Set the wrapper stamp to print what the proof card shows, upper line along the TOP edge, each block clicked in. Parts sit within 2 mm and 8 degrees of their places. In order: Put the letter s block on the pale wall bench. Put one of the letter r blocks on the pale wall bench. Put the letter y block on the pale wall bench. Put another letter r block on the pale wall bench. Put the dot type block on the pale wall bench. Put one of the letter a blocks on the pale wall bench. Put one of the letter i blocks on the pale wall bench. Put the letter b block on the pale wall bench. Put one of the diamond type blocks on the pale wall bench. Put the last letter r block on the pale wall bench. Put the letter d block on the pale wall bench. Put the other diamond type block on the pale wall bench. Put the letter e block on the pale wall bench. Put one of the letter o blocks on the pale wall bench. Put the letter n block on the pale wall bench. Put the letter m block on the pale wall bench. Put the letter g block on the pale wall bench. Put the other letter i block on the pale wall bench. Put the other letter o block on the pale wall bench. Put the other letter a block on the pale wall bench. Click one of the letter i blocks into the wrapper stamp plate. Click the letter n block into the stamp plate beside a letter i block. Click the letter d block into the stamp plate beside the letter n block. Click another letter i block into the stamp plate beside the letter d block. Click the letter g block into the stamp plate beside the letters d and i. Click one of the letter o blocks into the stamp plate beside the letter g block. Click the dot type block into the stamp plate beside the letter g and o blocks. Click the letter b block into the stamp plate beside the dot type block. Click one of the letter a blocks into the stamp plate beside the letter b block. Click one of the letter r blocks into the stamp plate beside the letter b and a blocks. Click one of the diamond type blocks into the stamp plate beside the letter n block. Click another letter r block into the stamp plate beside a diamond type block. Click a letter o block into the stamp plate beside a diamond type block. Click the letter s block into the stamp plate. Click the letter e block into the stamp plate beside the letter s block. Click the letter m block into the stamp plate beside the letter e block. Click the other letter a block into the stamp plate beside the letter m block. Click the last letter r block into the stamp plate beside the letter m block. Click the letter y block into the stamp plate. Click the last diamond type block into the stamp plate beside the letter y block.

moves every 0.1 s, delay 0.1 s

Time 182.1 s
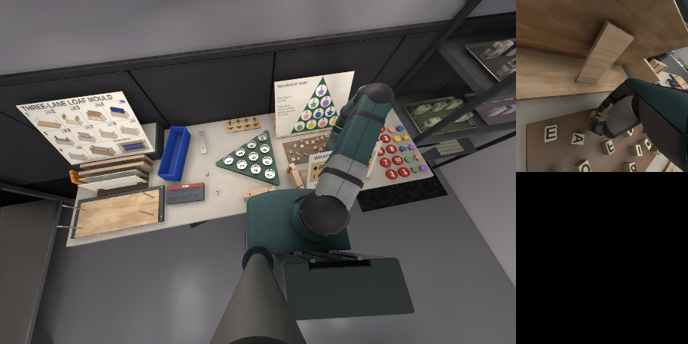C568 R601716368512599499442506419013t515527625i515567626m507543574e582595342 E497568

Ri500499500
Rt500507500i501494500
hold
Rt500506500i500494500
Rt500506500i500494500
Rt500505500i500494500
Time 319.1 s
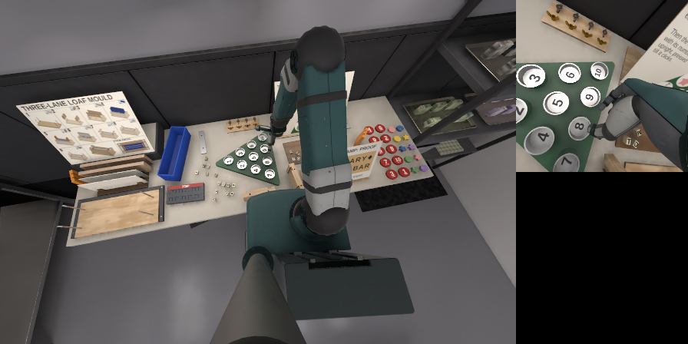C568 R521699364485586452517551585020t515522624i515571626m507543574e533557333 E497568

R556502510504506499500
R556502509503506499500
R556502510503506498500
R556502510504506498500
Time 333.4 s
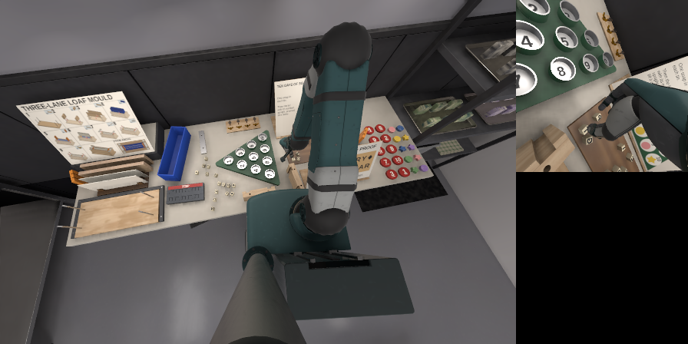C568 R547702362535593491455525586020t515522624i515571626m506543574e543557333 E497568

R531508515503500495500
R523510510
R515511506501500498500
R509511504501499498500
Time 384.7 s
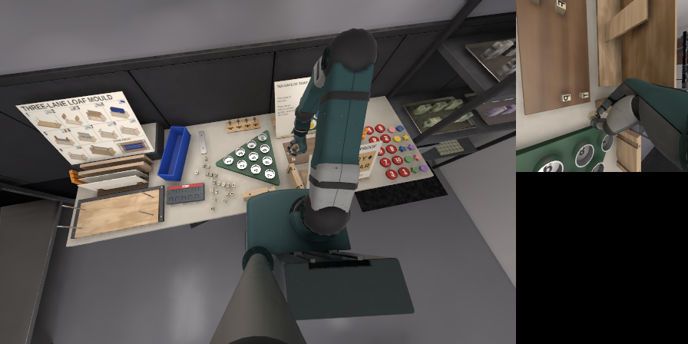C568 R536698356445584496573545449002t515535624i516559625m506545563e544559335 E497568

R468499490507474506500
R469499490507474505500
R469500489507474505500
R469500489507474505500
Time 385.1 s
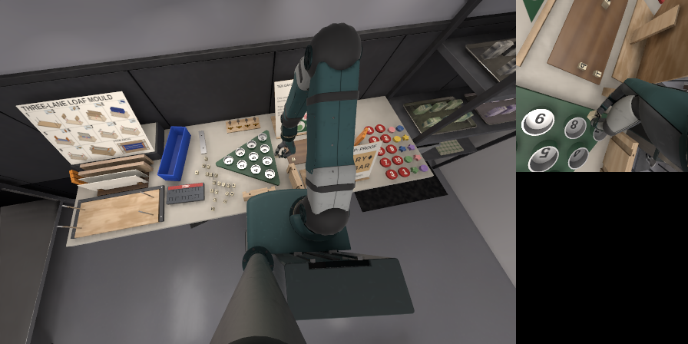C568 R521697351443580482582555486002t515535624i516559625m506545563e534556332 E497568

R470499489507474505500
R471499488507474505500
R471500488507475504500
R470500488506474504500
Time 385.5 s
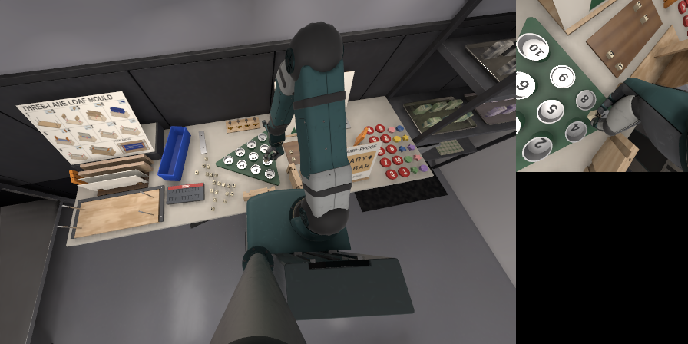C568 R507697345447579468576560524002t515535624i516559625m506545563e524554328 E497568

R470500488506474504500
R470500487507474504500
R470500486507474504500
R470500486506474504500
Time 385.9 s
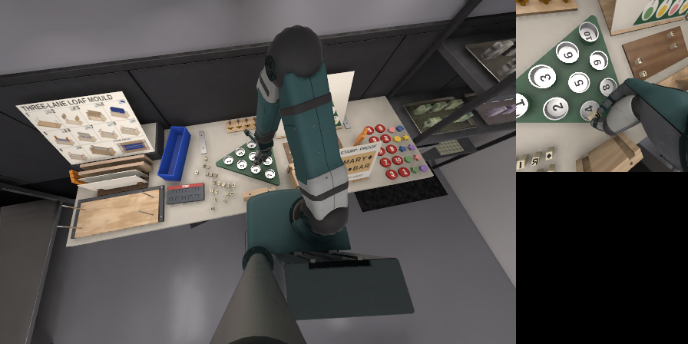C568 R496697339457580458559561553002t515535624i516559625m506545563e515553323 E497568

R470500486506474503500
R470500485507474504500
R469500483507474504500
R468500482507474503500
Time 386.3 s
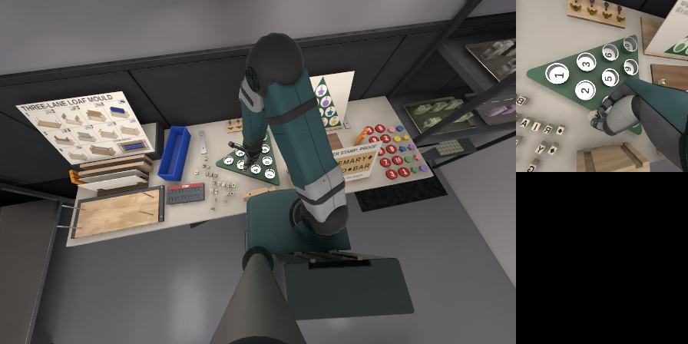C568 R482698331473583451525556579002t515535624i516559625m506545563e506553318 E497568

R468501482507474503500
R468501482507475504500
R468501480508475504500
R468500479508474504500
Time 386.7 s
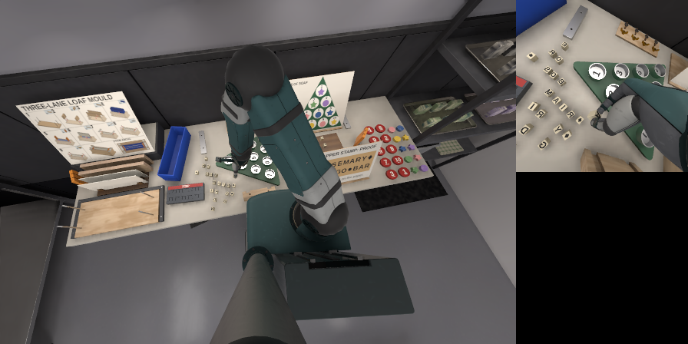C568 R469698323488587452489547588002t515535624i516559625m506545563e498554311 E497568

R467500478508474504500
R467501478508475504500
R468502477508475504500
R467502475508475504500
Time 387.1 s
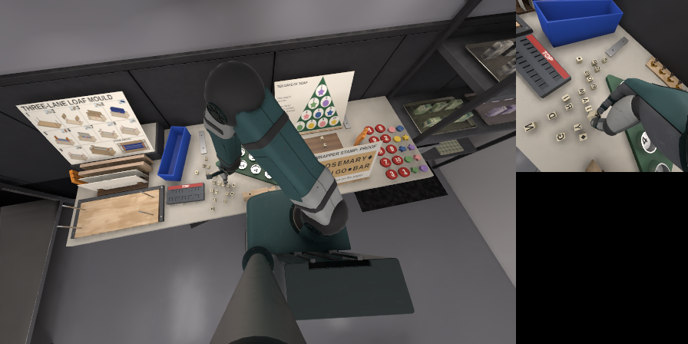C568 R456699314501592461453534581002t515535624i516559625m506545563e490555303 E497568

R467502474509475504500
R467502474509475505500
R468503473509475505500
R468504472510475505500
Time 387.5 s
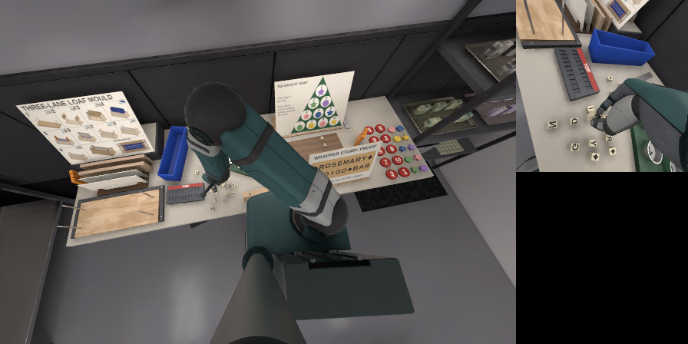C568 R442700304507597476423520560002t515535624i516559625m506545563e483558295 E497568

R468506471510475505500
R468507470510476506500
R469508471510477506500
R472510473509479505500
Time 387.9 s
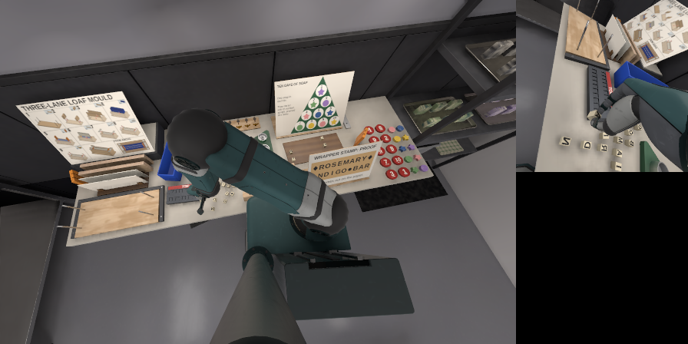C568 R429704293505600494405506531002t515535624i516559625m506545563e475563287 E497568

R476513476508483505500
R481516480506487505500
R488518486504491503500
R494519493502495501500
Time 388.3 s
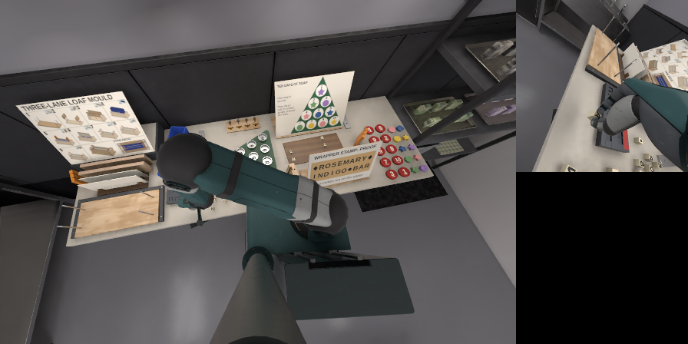C568 R422710286500600503401500514002t515535624i516559625m506545563e469571281 E497568

R498517497
R500514499500500501500
R500510499
R500508500
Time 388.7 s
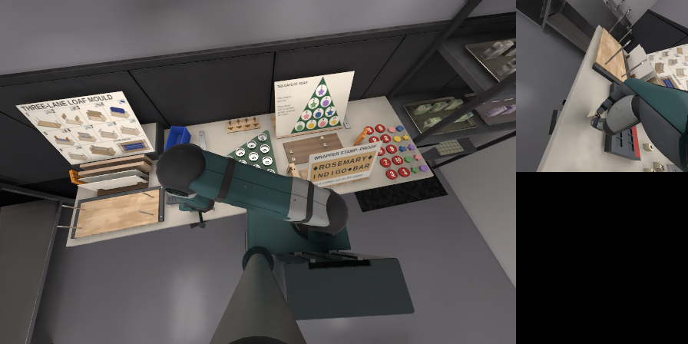C568 R421716286499600503401499513002t515535624i516559625m506545563e466577281 E497568

R501505500
R501502500
hold
hold
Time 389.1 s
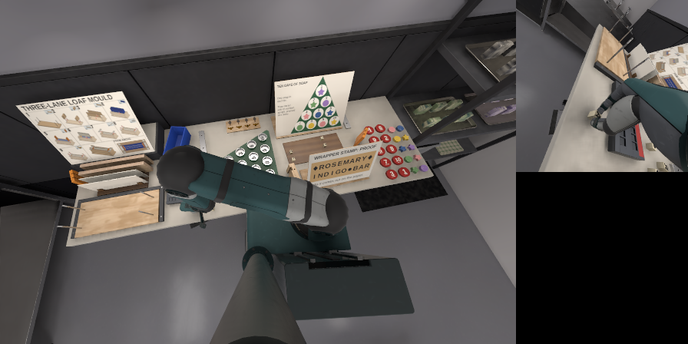C568 R421718286499600503401499513002t515535624i516559625m506545563e466578281 E497568

hold
R500500500
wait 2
Rt501504499i501496499
Rt500501500i500499500
Rt500498500i500502500
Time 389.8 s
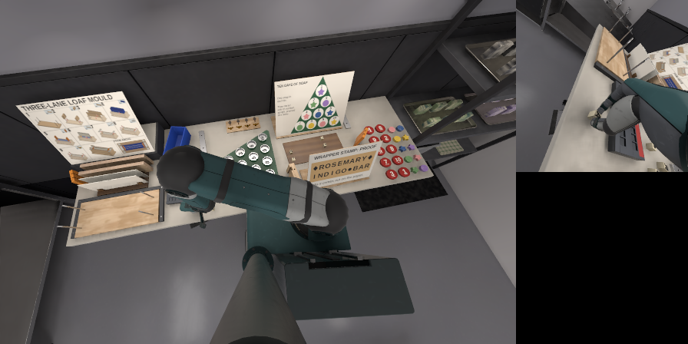C568 R421718285499600503401499513003t516534624i516559625m506545563e466578281 E497568

Rt500496500i500504500
Rt500489500i500511500m500500502
Rt500489500i499511500m500499505
Rt500492500i499508500m500499504
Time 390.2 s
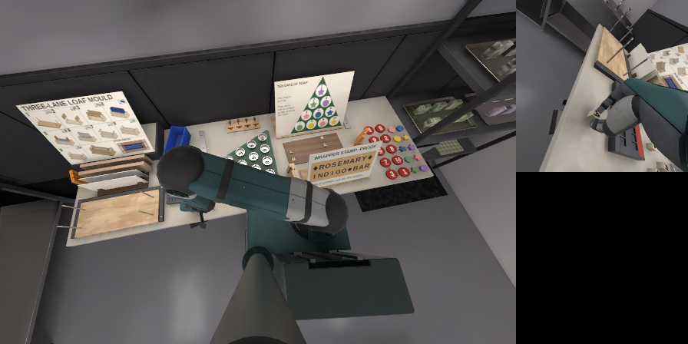C568 R421718285499600503401499513013t515527624i516566625m506544564e466579281 E497568

Rt500497500m500499507
Rm500500506
Rm500500502
R500494500m500500502
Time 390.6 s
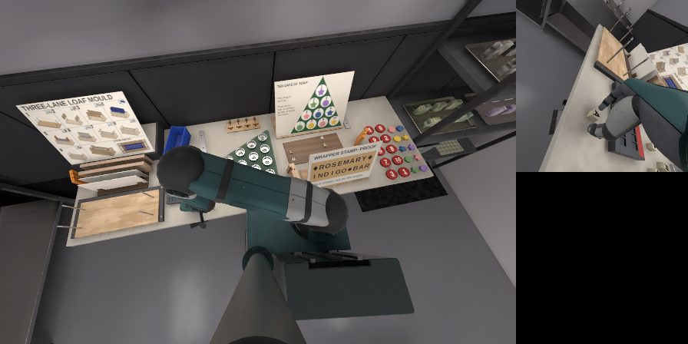C568 R421718285499600503401499513020t515522624i515572625m506543572e466579281 E497568

R500485500i500499500m500500502
R502474503500501500500
R504465508500502499500
R509462517500504499500
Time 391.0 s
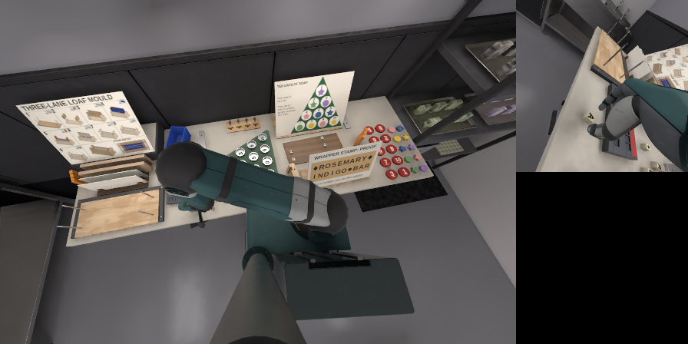C568 R422707287499600503401499514020t515522624i515571625m506543573e471569282 E497568

R514464528499507499500
R517469536499510499500
R519474541499511499500
R521478544499512498500
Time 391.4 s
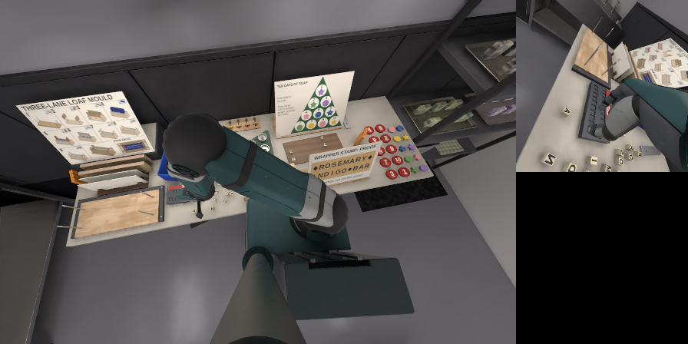C568 R428695299501600502403500526020t515522624i515571625m506543573e481556288 E497568

R521480545500512498500
R522481546500512499500
R522482547500512499500
R522483547499512498500
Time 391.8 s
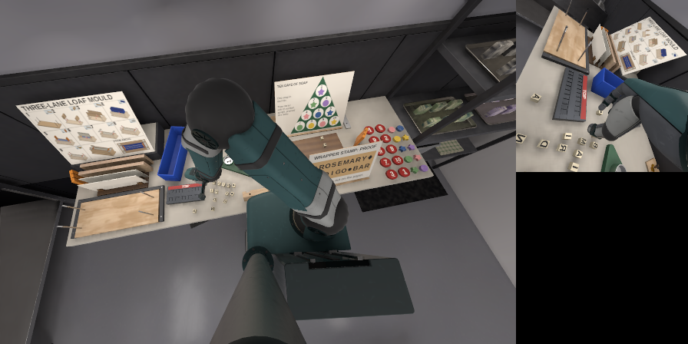C568 R436686318502600501410502543020t515522624i515571625m506543573e491549296 E497568

R523485547499512498500
R522487545500512499500
R520490541500510499500
R516493534500508499500
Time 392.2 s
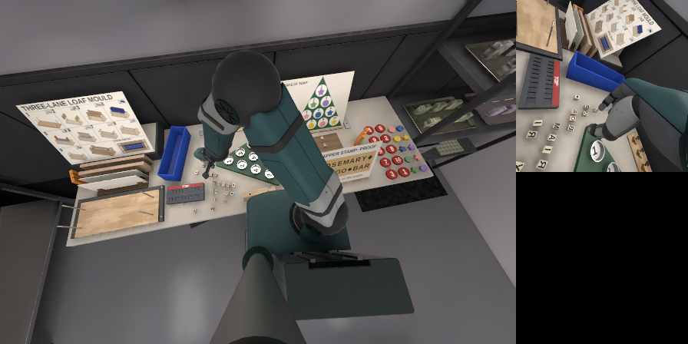C568 R446679338504600498420504559020t515522624i515571625m506543573e500546302 E497568

R513496527500507499500
R511497520500505500500
R509498515500504500500
R507499512
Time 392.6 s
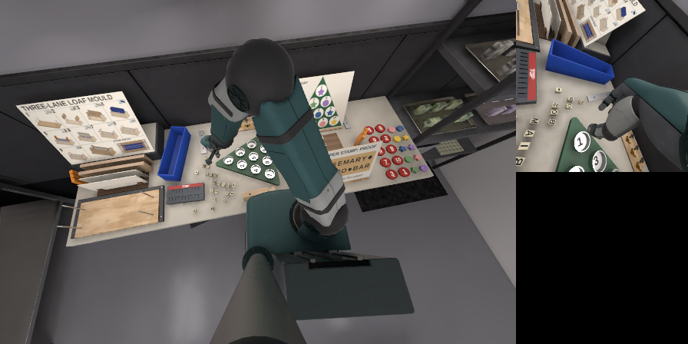C568 R450678346505600498424505565020t515522624i515571625m506543573e503546305 E497568

R505500509500502499500
R503500506
hold
hold
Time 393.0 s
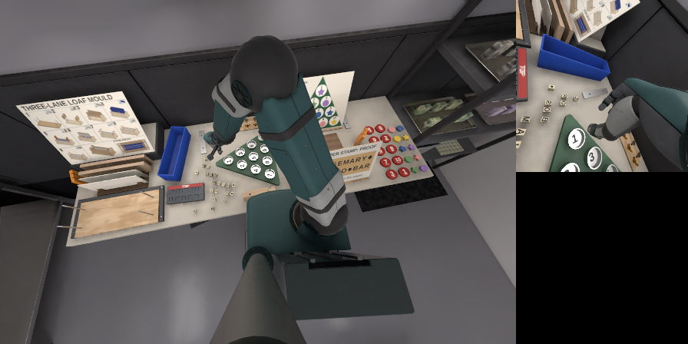C568 R451678350505600497426506567020t515522624i515571625m506543573e503546306 E497568

hold
B500500498
B500500492
B500500483
B500500474
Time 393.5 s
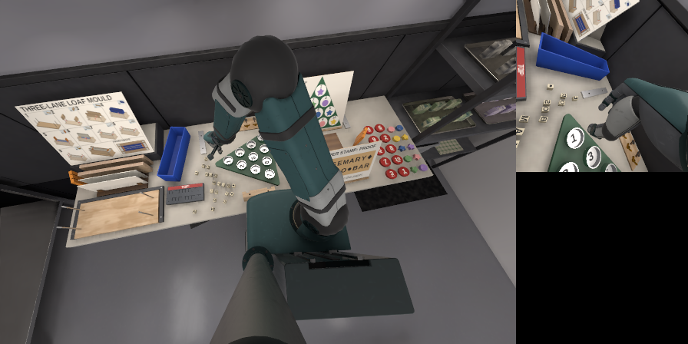C568 R452678350505600497426506567020t515522624i515571625m506543573e503546306 E497568

R501500501 B500500466
B500500458
B500500450
B500500443
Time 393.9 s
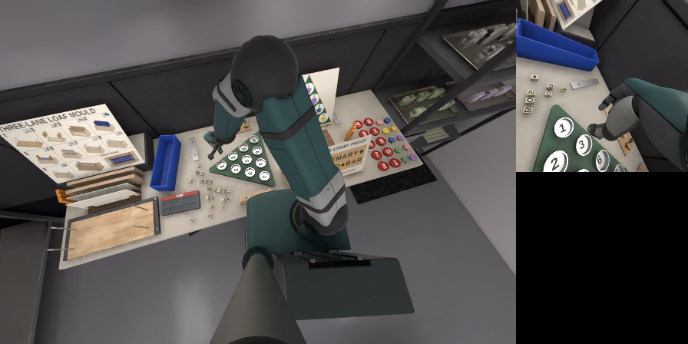C568 R452678350505600497426506567020t515522624i515571625m506543573e505546307 E497568

R501500501 B500500437
B500500432
B500500427
B500500424
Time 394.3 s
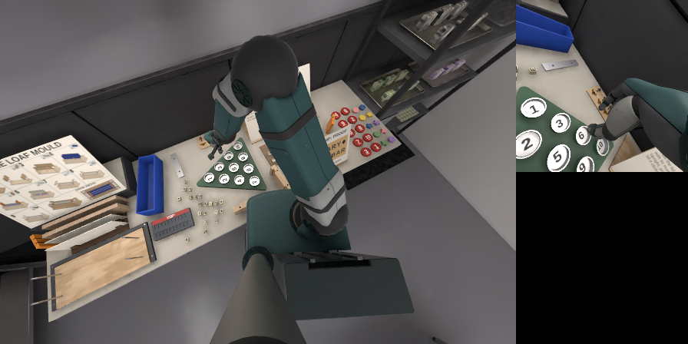C568 R452678350505600497426506567020t515522624i515571625m506543573e504546306 E497568

B500500421
B500500419
B500500418
B500500419
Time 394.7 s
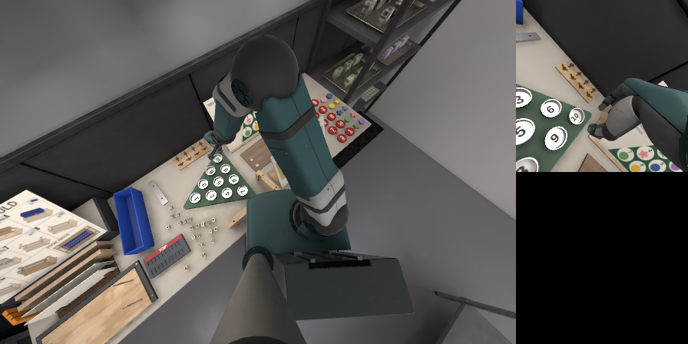C568 R452678350505600497426506567020t515522624i515571625m506543573e505546307 E497568

B500500420
B500500421
B500500424
B500500429
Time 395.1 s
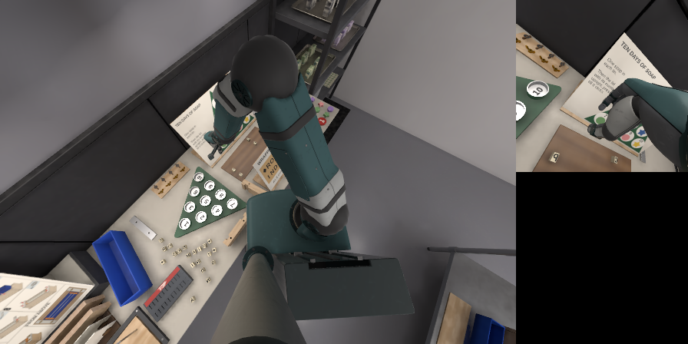C568 R452678350505600497426506567020t515522624i515571625m506543573e505546307 E497568

B500500434
B500500439
B500500446
B500500453
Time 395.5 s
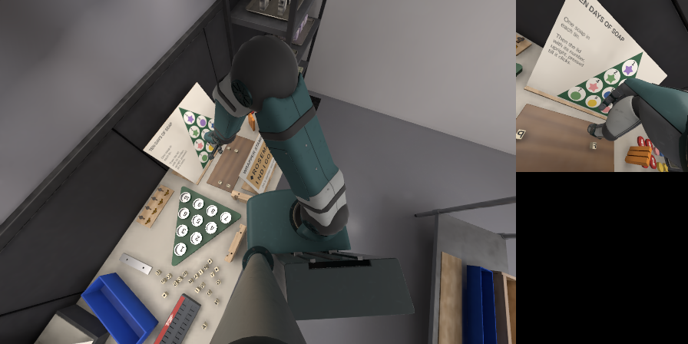C568 R452678350505600497426506567020t515522624i515571625m506543573e504546307 E497568

B500500461
B500500468
R500500499 B500500477
B500500486
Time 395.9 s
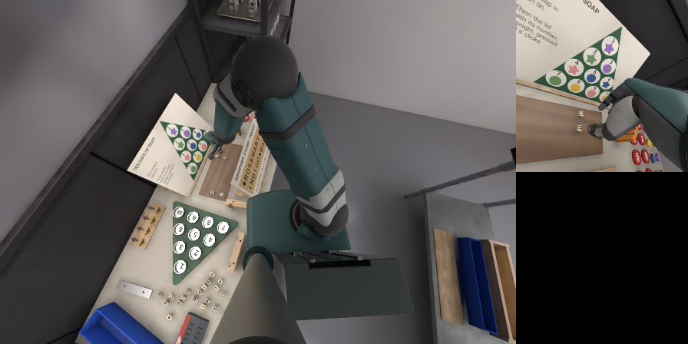C568 R452678350505600497426506567020t515522624i515571625m506543573e504546306 E497568

R499499499
B496500499
B490500500
B482500501
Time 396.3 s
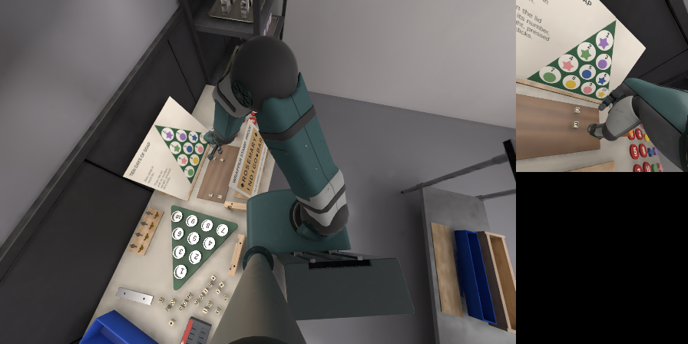C568 R452678349505600497426506567020t515522624i515571625m506543573e503546305 E497568

B474500501
B466500501
B460500500
B453500500
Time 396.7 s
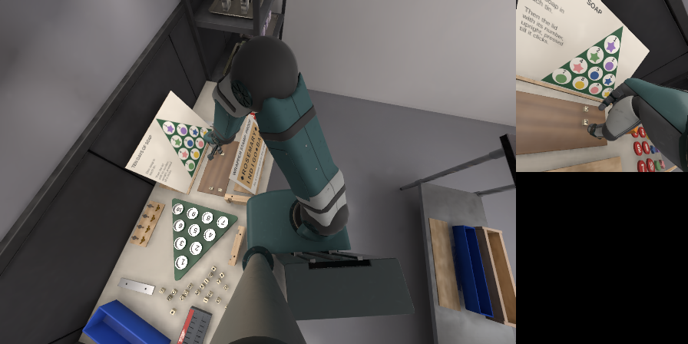C568 R452678350505600497426506567020t515522624i515571625m506543573e504546303 E497568

B448500500
B443500501
R500500500 B438500500
B435500500
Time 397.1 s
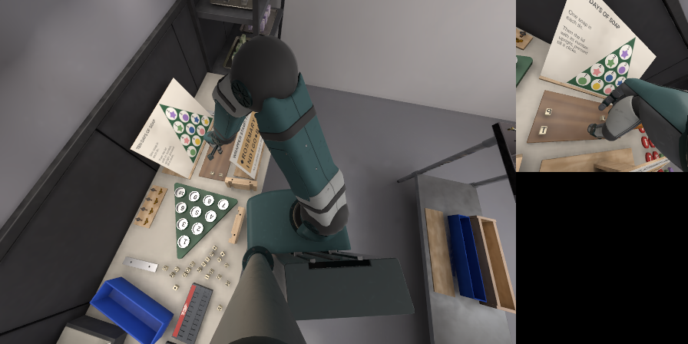C568 R452678350505600497426506567020t515522624i515571625m506543573e504546302 E497568

B432500500
B430500500
B429500500
B429500500
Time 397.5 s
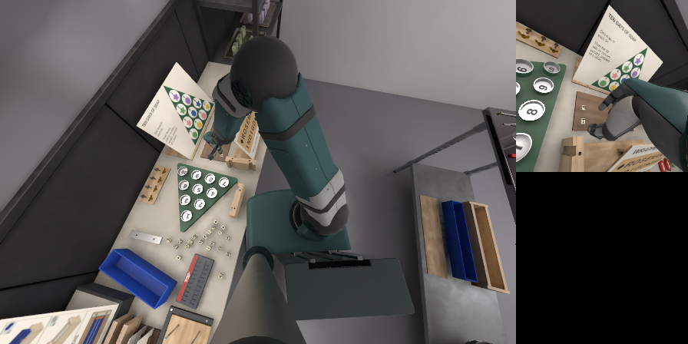C568 R451678350505600497426506567020t515522624i515571625m506543573e504546302 E497568

B430500501
B431500501
B433500500
B436500500
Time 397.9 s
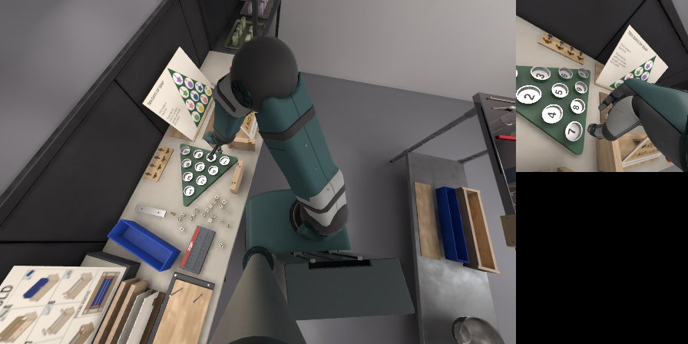C568 R452678350505600497426506567020t515522624i515571625m506543573e503546306 E497568

B441500500
B445500500
B451500500
B457500500
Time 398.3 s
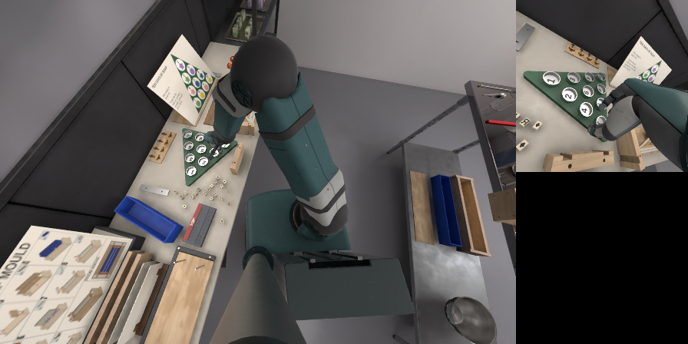C568 R452678350505600497426506567020t515522624i515571625m506543573e503546306 E497568

B463500500
B470500500
B478500500
B485500500
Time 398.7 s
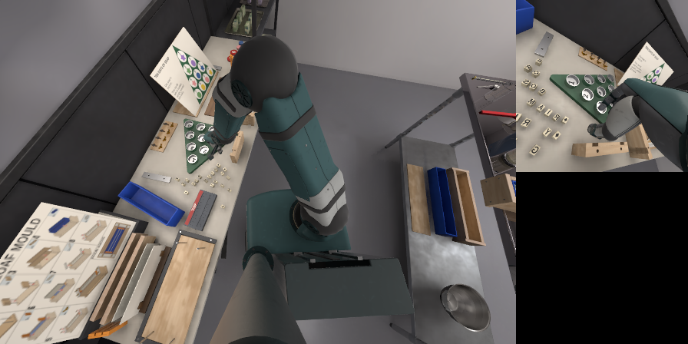C568 R452678350505600497426506567020t515522624i515571625m506543573e503546306 E497568

hold
B498500504
B500500513
B500500526
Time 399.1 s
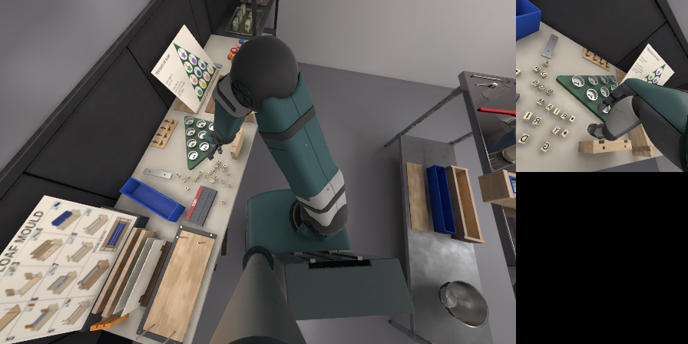C568 R451678350505600497426506567020t515522624i515571625m506543573e503546305 E497568

B501500539
R499500499 B500500549
B500500558
R500500499500500500500 B500500566
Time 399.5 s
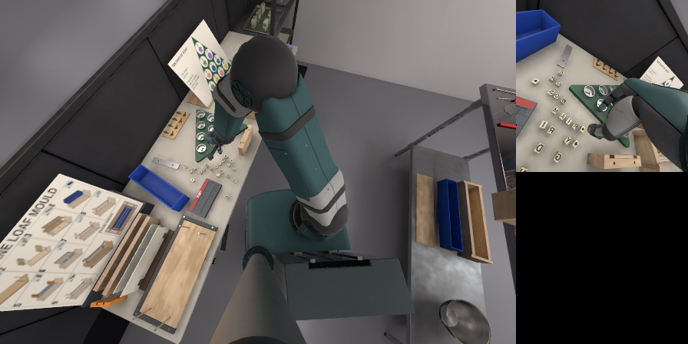C568 R451678350505600497426506567020t515522624i515571625m506543573e503546306 E497568

B500500572
B500500575
B500500576
B500500576
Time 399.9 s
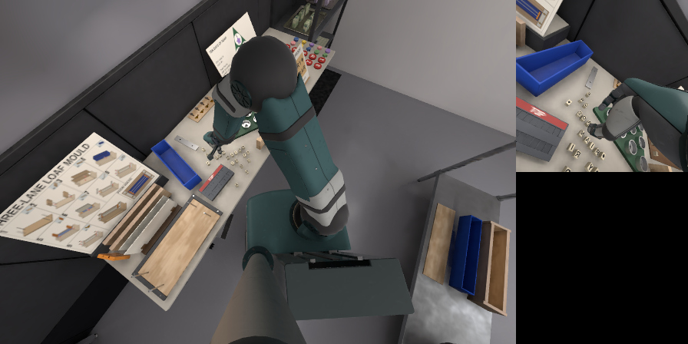C568 R451678350505600497426506567020t515522624i515571625m506543573e502546305 E497568

B500500574
B500500569
B500500561
B500500553
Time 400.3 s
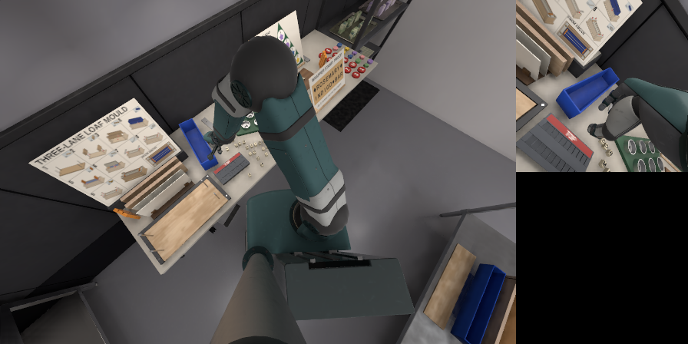C568 R451678350505600497426506567020t515522624i515571625m506543573e502546305 E497568

B500500544
B500500533
B500500520
R501500501 B500500508
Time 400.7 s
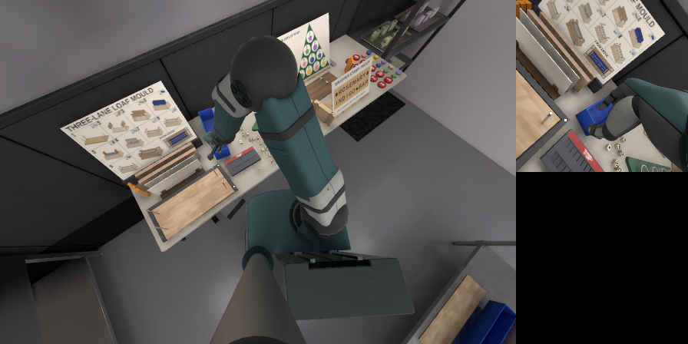C568 R451678350505600497426506567020t515522624i515571625m506543573e503546306 E497568

hold
hold
hold
R510499504500502500500
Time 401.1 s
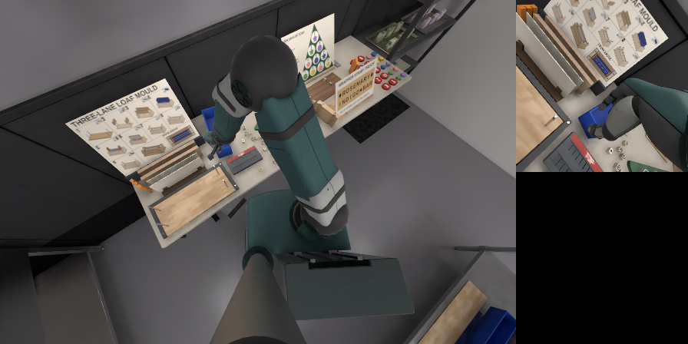C568 R451678350505600497426506567020t515522624i515571625m506543573e503546306 E497568

R521498508500505500500t500504499i500496499
R531499513499508500500t500502500i500498500
R540501516499510499500t500503500i500497500
R545504519499511499500t500505499i501494499m500500498
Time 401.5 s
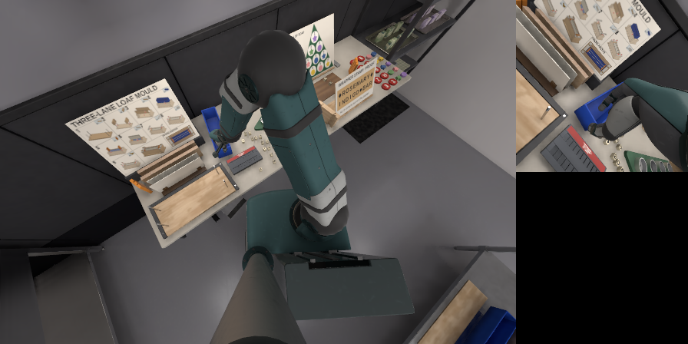C568 R461677354505600496432506573017t515524624i515569625m506543573e509544308 E497568

R548507520499513499500t500498500i500501500m500500501
R549510520499513499500t500498500i500502500
R549513520499513499500t500497501
R549516520499513499500
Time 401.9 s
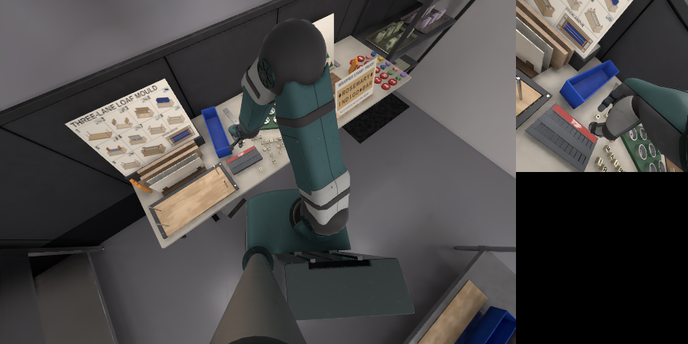C568 R481681362505600493447508585017t515524624i515569625m506543574e516546315 E497568

R549517520499513499500
R549519520499513499500
R547521519499513499500
R542521517499511500500
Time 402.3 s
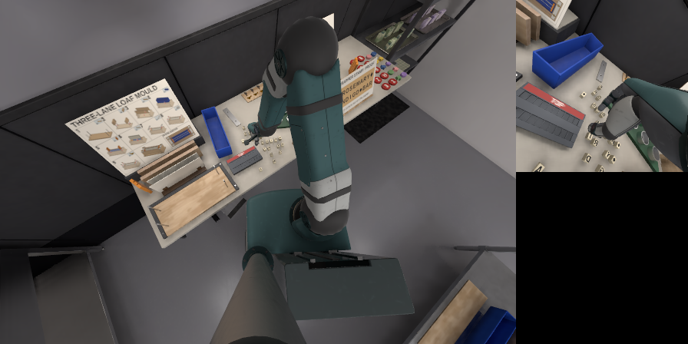C568 R503690371503599490467511594018t515524624i516570625m506543574e523551325 E497568

R535519515500509500500
R528516511500507500500
R522513508500505499500
R517510506500504499500
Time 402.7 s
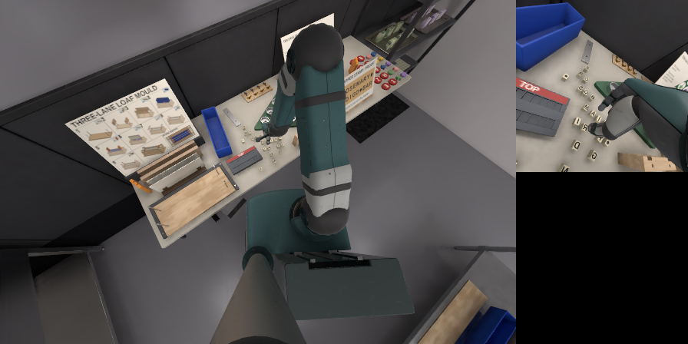C568 R515697376502599489478512597018t515524624i515570625m506543574e529557332 E497568

R513508505500503500500
R509506504500502500500
R506504503
R504502501500501500500
